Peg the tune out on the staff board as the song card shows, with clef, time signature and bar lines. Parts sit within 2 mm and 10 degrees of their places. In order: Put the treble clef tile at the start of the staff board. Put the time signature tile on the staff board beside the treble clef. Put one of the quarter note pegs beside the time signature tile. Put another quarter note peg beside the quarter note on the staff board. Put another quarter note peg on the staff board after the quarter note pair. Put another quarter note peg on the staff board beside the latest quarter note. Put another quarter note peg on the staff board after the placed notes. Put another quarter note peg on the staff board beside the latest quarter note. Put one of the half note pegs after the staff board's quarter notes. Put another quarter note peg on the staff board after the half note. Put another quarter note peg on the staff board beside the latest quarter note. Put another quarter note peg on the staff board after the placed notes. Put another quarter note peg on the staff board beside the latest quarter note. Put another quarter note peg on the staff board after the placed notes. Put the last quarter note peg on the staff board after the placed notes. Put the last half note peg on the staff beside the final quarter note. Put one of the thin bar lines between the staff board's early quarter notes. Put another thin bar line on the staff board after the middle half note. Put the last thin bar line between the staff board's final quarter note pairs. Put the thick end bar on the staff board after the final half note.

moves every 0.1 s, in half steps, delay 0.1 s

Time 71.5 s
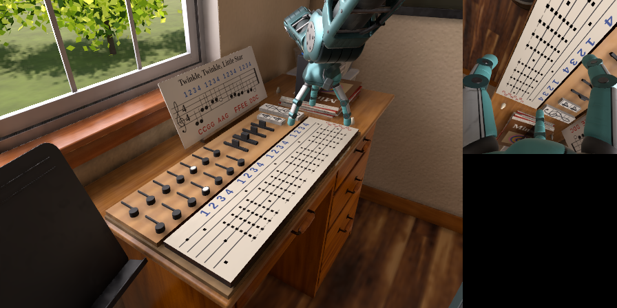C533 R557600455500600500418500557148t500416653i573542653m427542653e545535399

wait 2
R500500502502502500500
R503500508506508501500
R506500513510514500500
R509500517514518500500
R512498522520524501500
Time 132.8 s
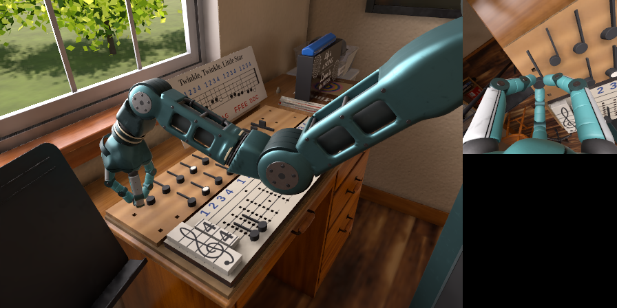C533 R447613387500600500600500491015t500484651i513508650m487508651e521576362

R607492497
R615498495498500500500
R617500497
R617502497
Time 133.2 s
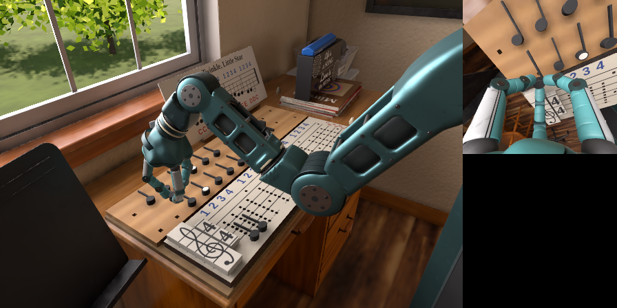C533 R472611386498600500600502492015t500484651i513508650m487508651e540589358

R615502497500498498500
R617502497
R615502497
R603510497500500500500
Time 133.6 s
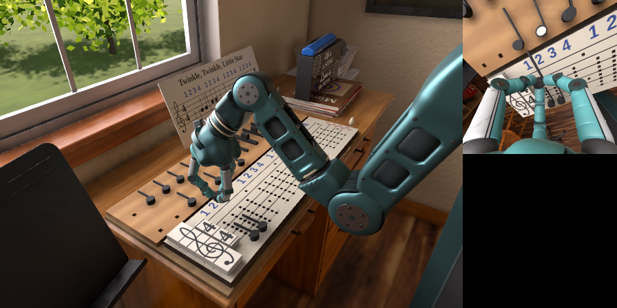C533 R492611386498600500600502493015t500484651i513508650m487508651e552594355

R585516498
R557524499
R530524499500498498500
R512522500
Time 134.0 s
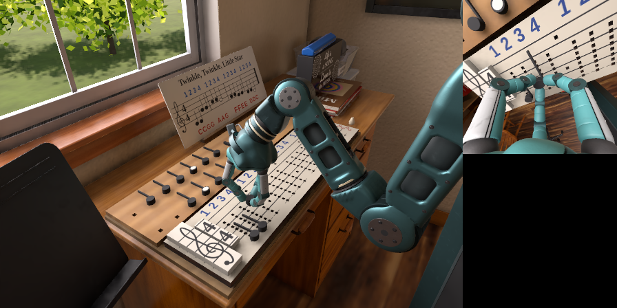C533 R508615385498600500600502493015t500484651i513508650m487508651e565597349

R502516502
R500510500
R500506500
hold
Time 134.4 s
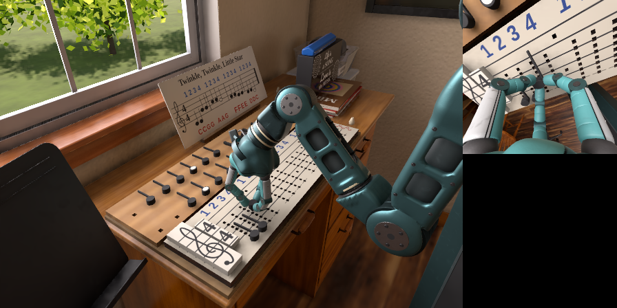C533 R509618385498600500600502494015t500484651i513508650m487508651e567598347

hold
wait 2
R498504500
R498508500
R500510500
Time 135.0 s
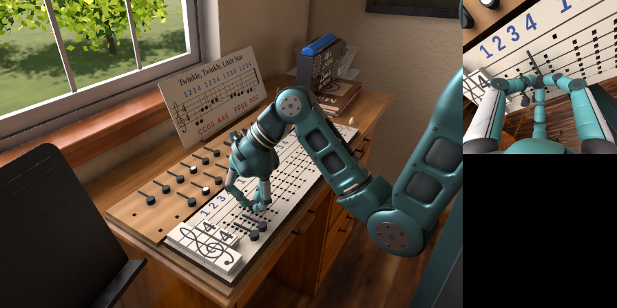C533 R508619386498600500600502494015t500484651i513508650m487508651e567598347

R502512500
R500512500
R500512500
R500510500
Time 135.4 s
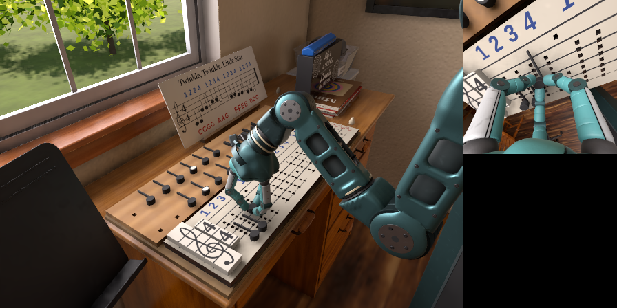C533 R508621386498600500600502494015t500484651i513508650m487508651e568598346

hold
R500502500
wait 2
R500502500t500505498i493496497m507495497
R500504500t500501499i498499499m502499499
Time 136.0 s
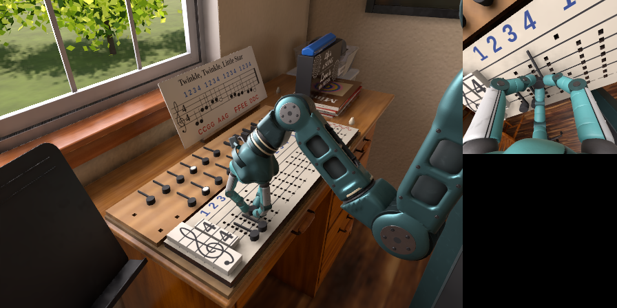C533 R508622386498600500600502494015t500484651i513508650m487508651e569598346

Rt500499500i501500500m499500500
Rt500499500i501501500m499501500
R500502500t500498500i502501500m498501500
R500498500t500498500i502501500m498501500
R500484500t500497500i503502500m497502500
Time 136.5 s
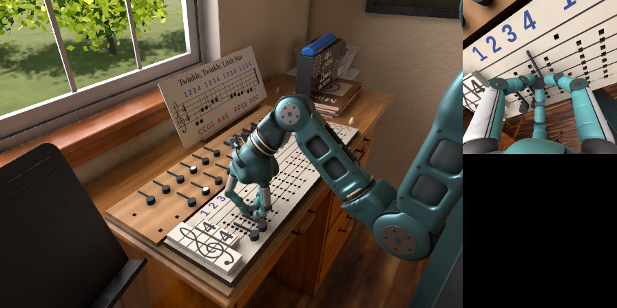C533 R508622386498600500600502494019t500482651i515509651m485509651e569598346

R498472500t500497500m496502500
R492464501500504500500t500496501i504502501m496502501
R484462503500506500500m497502501
R467464508500510500500t500498501i503502501m497501501
